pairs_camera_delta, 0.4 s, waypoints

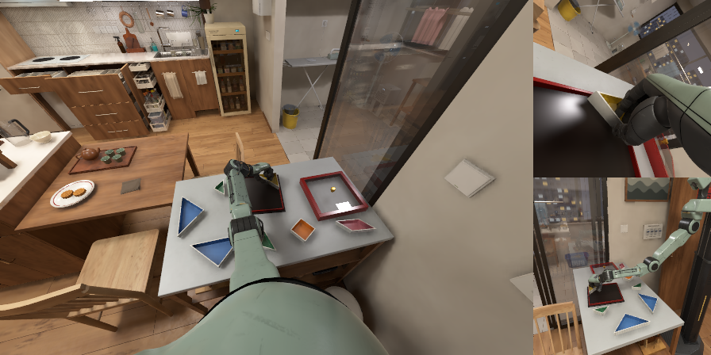R 4 15 1020, 45 65 61, 55 -74 38, 11, tips 20 42 148, 30 71 150, 8 71 150, -13 51 69. Base. Camera 789, 0 -69 -72

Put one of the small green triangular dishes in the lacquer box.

position x=+0 y=-6 z=-6 grip=+4 thumb thumb_x=+0 thumb_y=-3 thumb_z=+0 index index_x=+1 index_y=+1 index_z=+0 middle middle_x=+0 middle_y=+2 middle_z=+0 ring ring_x=+0 ring_y=-2 ring_z=+9 | base forward=+0 left=+0 turn_left=+0.0
